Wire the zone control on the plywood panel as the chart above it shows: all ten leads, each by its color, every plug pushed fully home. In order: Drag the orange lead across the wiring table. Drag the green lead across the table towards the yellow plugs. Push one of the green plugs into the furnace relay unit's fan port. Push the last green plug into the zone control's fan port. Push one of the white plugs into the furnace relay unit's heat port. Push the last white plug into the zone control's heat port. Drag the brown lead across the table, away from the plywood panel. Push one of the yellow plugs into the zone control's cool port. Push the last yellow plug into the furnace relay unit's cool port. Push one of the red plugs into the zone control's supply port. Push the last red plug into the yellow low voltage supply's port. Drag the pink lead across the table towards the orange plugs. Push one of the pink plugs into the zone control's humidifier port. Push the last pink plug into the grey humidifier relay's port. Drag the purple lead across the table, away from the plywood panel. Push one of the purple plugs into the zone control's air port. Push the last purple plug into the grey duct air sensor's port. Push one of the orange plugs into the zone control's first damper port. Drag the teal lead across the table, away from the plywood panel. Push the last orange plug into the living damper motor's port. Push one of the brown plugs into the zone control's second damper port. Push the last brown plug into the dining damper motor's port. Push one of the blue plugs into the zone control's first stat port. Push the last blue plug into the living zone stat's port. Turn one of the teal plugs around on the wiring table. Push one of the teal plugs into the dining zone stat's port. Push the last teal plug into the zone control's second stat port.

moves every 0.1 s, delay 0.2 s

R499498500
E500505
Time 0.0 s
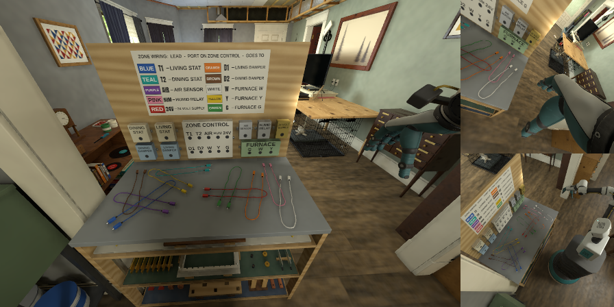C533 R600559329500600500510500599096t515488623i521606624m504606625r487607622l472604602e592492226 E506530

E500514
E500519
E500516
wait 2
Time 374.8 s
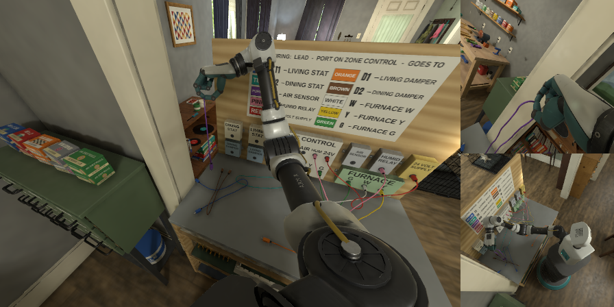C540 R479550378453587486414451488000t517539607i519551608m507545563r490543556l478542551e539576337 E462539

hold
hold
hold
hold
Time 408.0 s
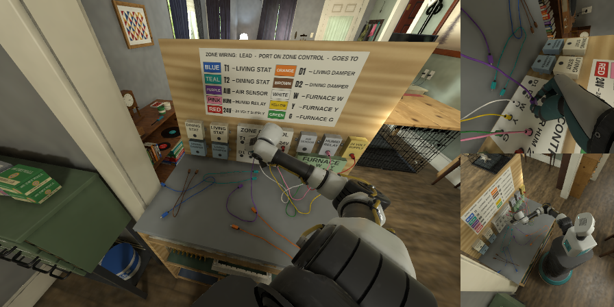C540 R536622400542575551411524539000t517538624i517560626m507545562r490543556l478541551e588594307 E462539

R518518521503488497500
R515523514502493498500
R507520509t502513496i498483494
R501511504t502508498i497488496r500500499
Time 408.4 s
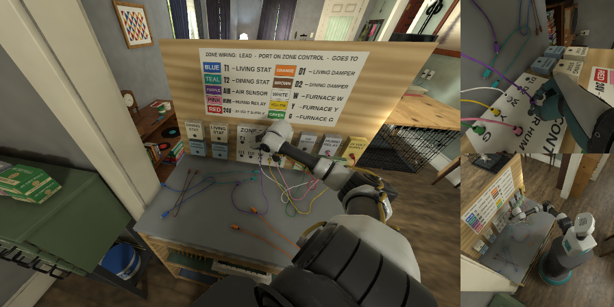C540 R542625410534571562406526522000t516538624i520560626m507545562r490543556l478541551e590588309 E462539

Rt503509497
Ri502490497
hold
R500499498
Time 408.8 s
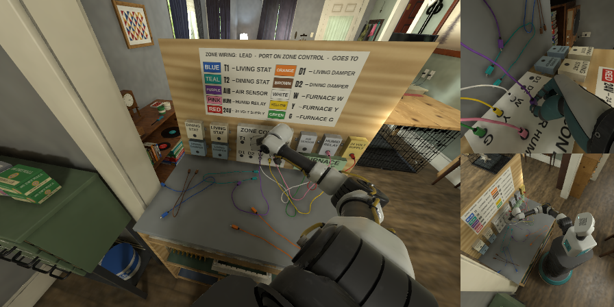C540 R543630411533571563406526520001t517537624i515560626m507545562r490543556l478541551e587593308 E462539

hold
hold
R499498499
hold
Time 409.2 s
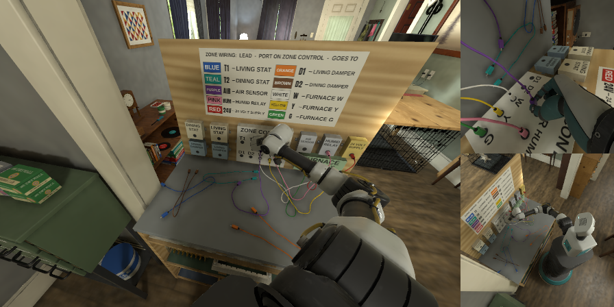C540 R543630411533571563406526520000t517537624i516560626m507545562r490543556l478541551e587593308 E462539

hold
R501498502499498500500t500512496i501488496
R503497505498497500500i501487496
R505496508497496501500
R504496508497496501500
R503496507
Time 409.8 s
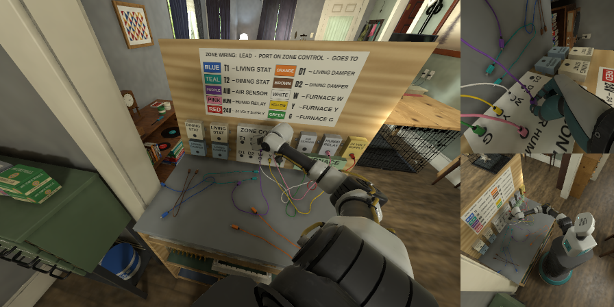C540 R544629413531572562405526518000t517537624i515560626m507545562r490543556l478541551e586593309 E462539

R501497505500498500500
R501498505
R501498506
R501498506500499500500
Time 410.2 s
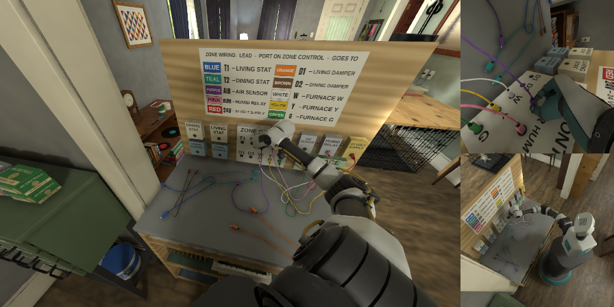C540 R545629416528573562404526514000t517537624i515560626m507545562r490543556l478541551e584593311 E462539

R501497505
R502498505500498500500t499513496i502486495
R502498506499498500500t499515495i503483494
R502498506t499517494i504481493
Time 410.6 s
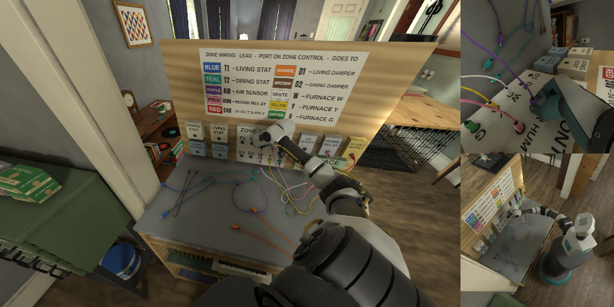C540 R545629418527573562404525512000t517537624i515560626m507545562r490543556l478541551e581595313 E462539

R502498506500498500500t499519492i504479491
R502499505t498522491i503476490
Rt498524490i502474489
Rt498523490
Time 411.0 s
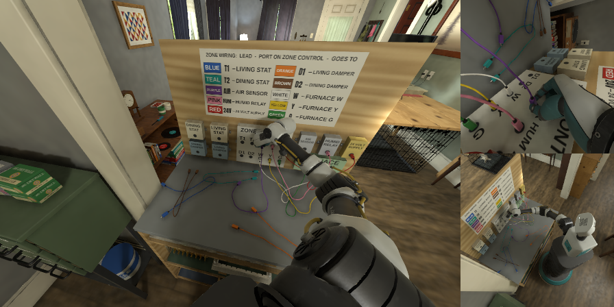C540 R546629420525574562404525509000t518538624i518560626m507545562r490543556l478541551e579595315 E462539

Ri501474488
hold
hold
hold
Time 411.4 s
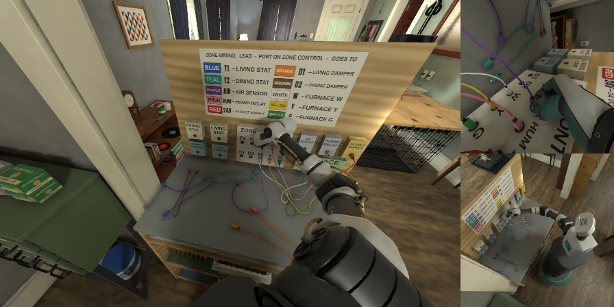C540 R546628420525574562404525509000t518538624i517560626m507545562r490543556l478541551e579595315 E462539

hold
R500499502502501499500
R500500501503502499500
R500500501503502499500
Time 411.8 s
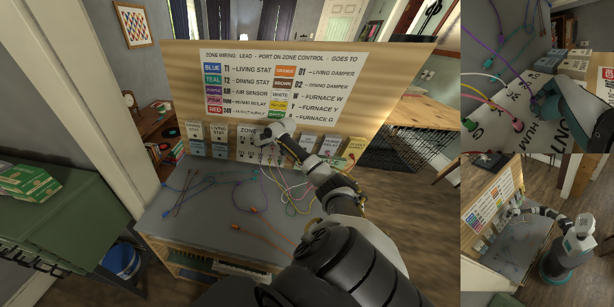C540 R546628420525574562404525509000t518539624i516560626m507545562r490543556l478541551e579595315 E462539

R500500503503501499500
R500499504
R501499505
R501498507
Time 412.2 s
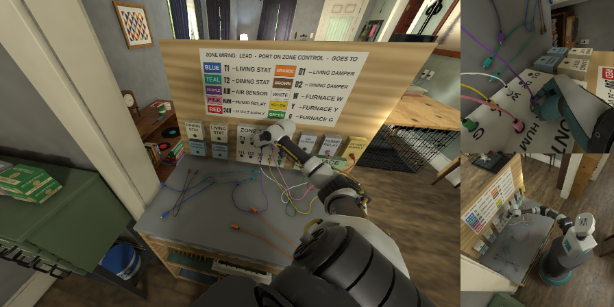C540 R546629419527572564404526511000t518538624i516560626m507545562r490543556l478541551e580595314 E462539

R502498508
Rt497522491i504473488
hold
hold
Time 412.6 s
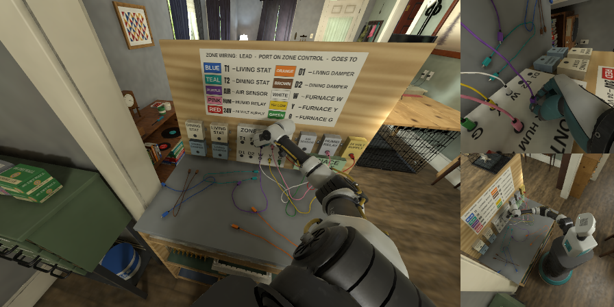C540 R546629421527572564404526511000t518539624i516560626m507545562r490543556l478541551e579596315 E462539

hold
R500499504
hold
hold
R500498502500500500500t497517493i502480492
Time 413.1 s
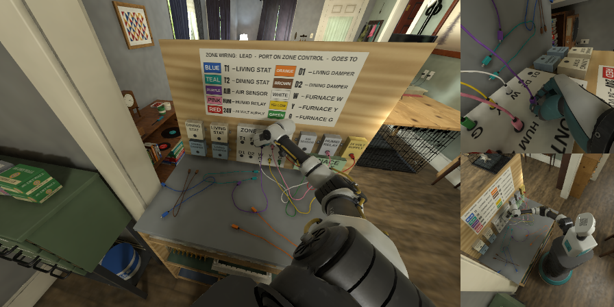C540 R546629421527572564404526511000t518538624i517560626m507545562r490543556l478541551e579596315 E462539

R500498501t499506498i501493498
R499498499t500499500i500501500
R499497498t501497500i501503500
R501494497t500495500i500504500
R503490496501502500500t498487500i499510499m500499505r500498504l500500503
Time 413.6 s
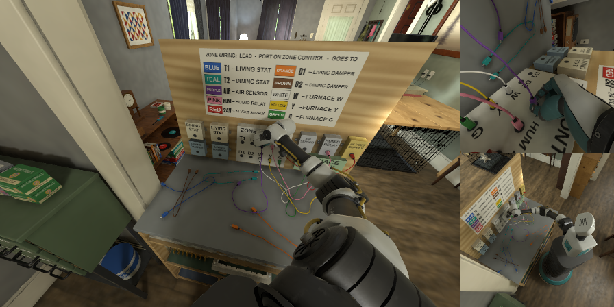C540 R546629420526572564404525511001t518537624i517561626m507545562r490543556l478541551e580596314 E462539

R503485492502502499500t498489500i499508499m500499506l500499503
R501482488502502499500t498493500i499505499m500500506r500498507l501498506
R496478482i499500500m499500506
R491478478m499500506r500500504l500500503
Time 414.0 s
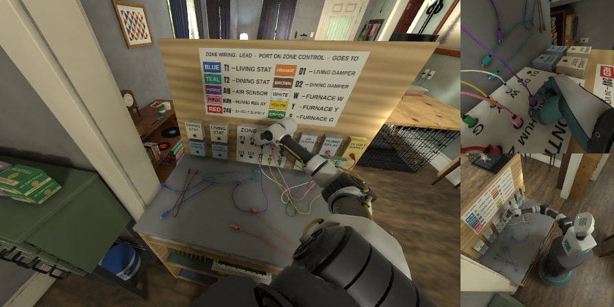C540 R547626418528571564404526513016t517526624i516570626m507544566r490541559l478541553e583592312 E462539

R486483478499499501500t499500500m500500502r500500502l500500502
R484490481498498501500m500500502r500500502e516430502
R486495487i500499500r500500502e506444505
Rl500500501
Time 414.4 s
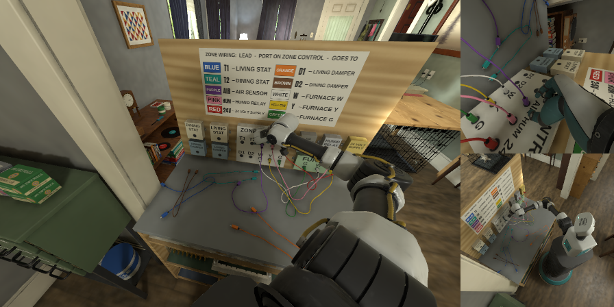C540 R544619412529571565404526514018t516524624i515571626m506543573r490541564l478540558e593576310 E462539

hold
hold
R500499499
hold
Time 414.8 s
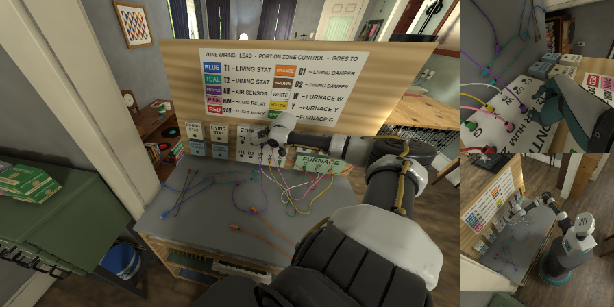C540 R541618409527572564404526512017t515524624i515570626m506543574r490540566l478539559e595562312 E462539

hold
hold
hold
hold
R498498499500500502500
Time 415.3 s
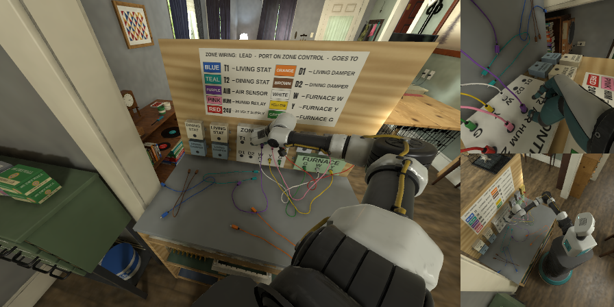C540 R541618409527572564404526512017t515524624i515570626m506543574r490540566l478539560e595561312 E462539

R495498501500501507500
R490497504500504515500e501521497
R484495507500505522500
R477493510501506528500
R473491511501506529500
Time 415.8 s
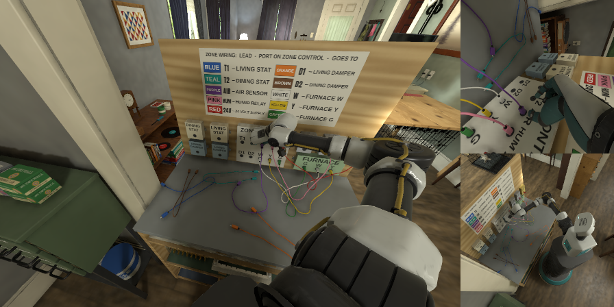C540 R539618410522574563402517514017t515524624i515570626m506543574r490540566l478539560e595564311 E462539

R474491509501505526500
R479492506501503519500
R488495503501501511500
R494497500
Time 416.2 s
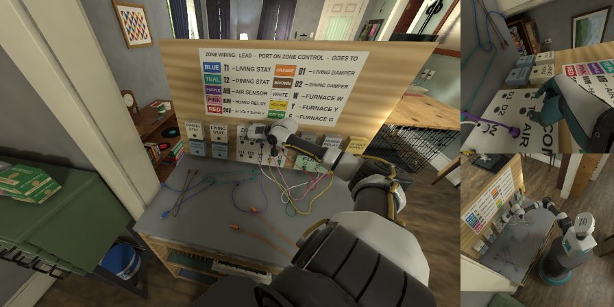C540 R529616414499578563404482521017t515524624i515570626m506543574r490540566l478539560e592579310 E462539

R498498499500500501500
hold
hold
R494500495500499499500
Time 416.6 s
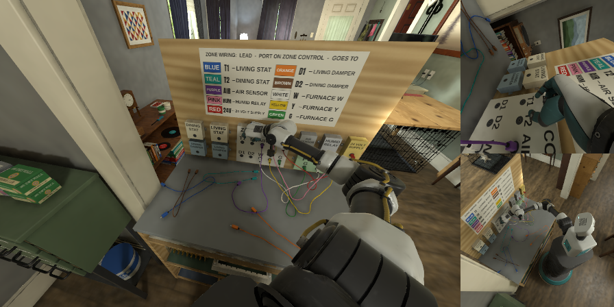C540 R526615415492577563407472522017t515524624i515570626m506543574r490540566l478539560e591583310 E462539

R487502490499498498500
R480504485499498497500
R476505483499497497500
R475506483499497497500
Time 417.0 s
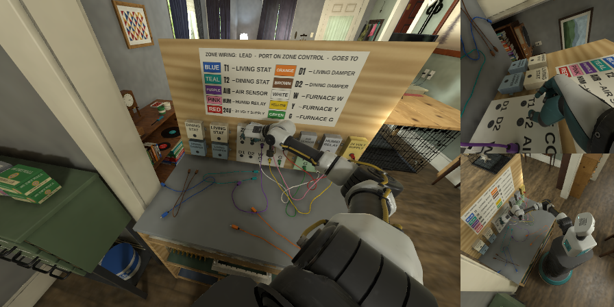C540 R524616414492577563406473521017t515524624i515570626m506543574r490540566l478539560e590584310 E462539

R477504484499498497500
R484501489
hold
hold
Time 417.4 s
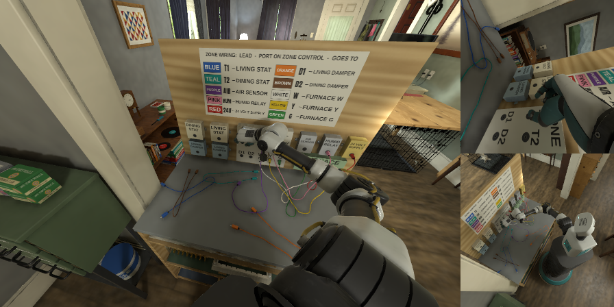C540 R516618408493579562404477519017t515524624i515570626m506543574r490540566l478539560e586593309 E462539

R500499499
hold
hold
hold
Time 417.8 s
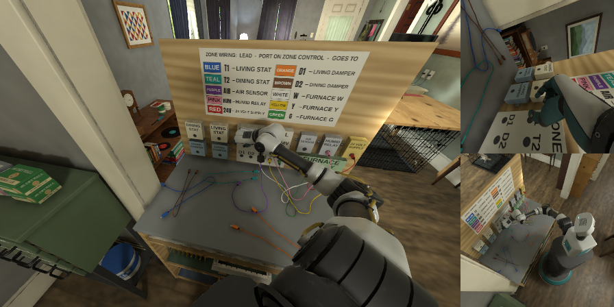C540 R514618407494579561404478518017t515524624i515570626m506543574r490540566l478539560e585595309 E462539

R499498498
hold
R500499498
R500499498
hold
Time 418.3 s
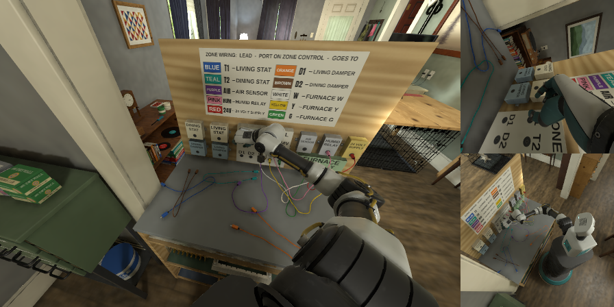C540 R514618407494579561404478519017t515524624i515570626m506543574r490540566l478539560e586595309 E462539

hold
B501501496
B504505484
B508509467
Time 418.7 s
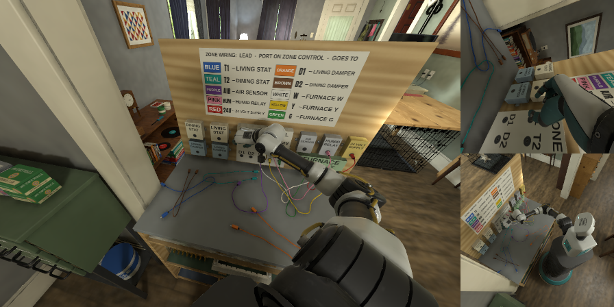C540 R515618406494579561404478519017t515524624i515570626m506543574r490540566l478539560e586594309 E462539

B512514450
B515517439
R497499499500500499500 B518519431
B518519431
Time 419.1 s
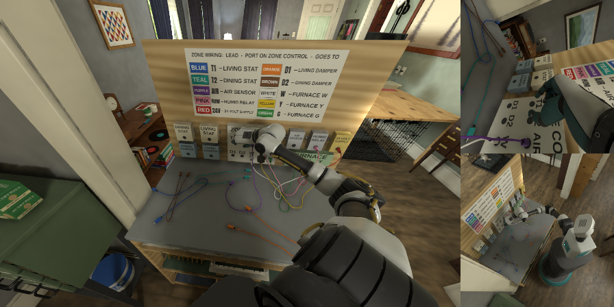C540 R514618406494579561404478519017t515524624i515570626m506543574r490540566l478539560e584594311 E462539

B516518436
B514516444
B511511458
B506506476
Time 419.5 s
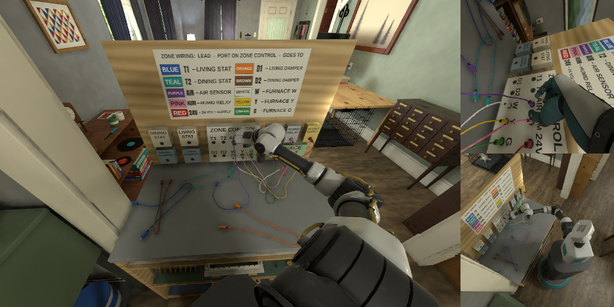C540 R515618407494579561404479518017t515524624i515570626m506543574r490540566l478539560e586595311 E462539

hold
hold
hold
hold
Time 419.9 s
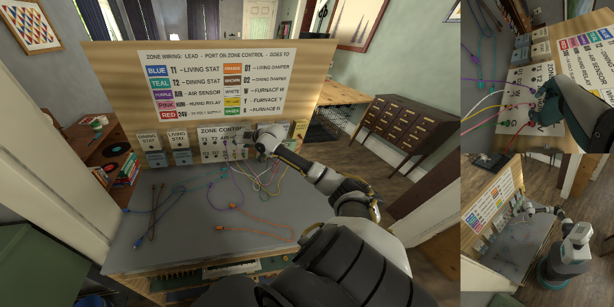C540 R515619407494579561404479518017t515524624i515570626m506543574r490540566l478539560e586594309 E462539

hold
hold
R499498499
hold
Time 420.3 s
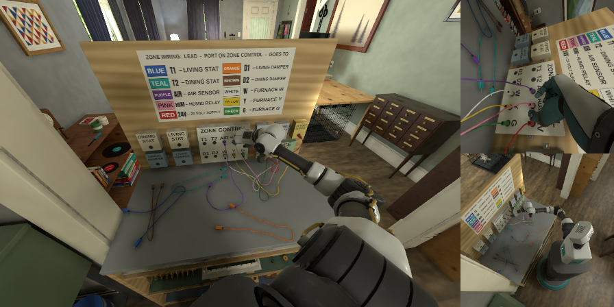C540 R514618406494579561404479519017t515524624i515570626m506543574r490540566l478539560e586595309 E462539

hold
hold
hold
R487503490500500498500
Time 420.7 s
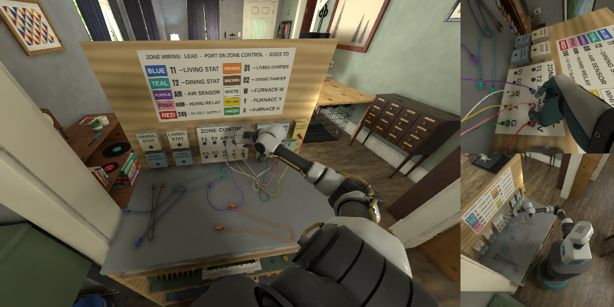C540 R515618406494579561404479519017t515524624i515570626m506543574r490540566l478539560e586594309 E462539

R475508480499501497500
R465513471499501496500
R464515469500502495500
R465518471501503495500
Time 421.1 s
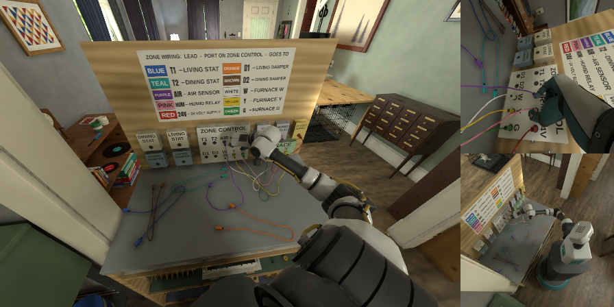C540 R509621402497579561404481519017t515524624i515570626m506543574r490540566l478539560e582600308 E462539

R467519474501504496500
R469520478501504496500
R469521480501504496500
R469521482502504496500
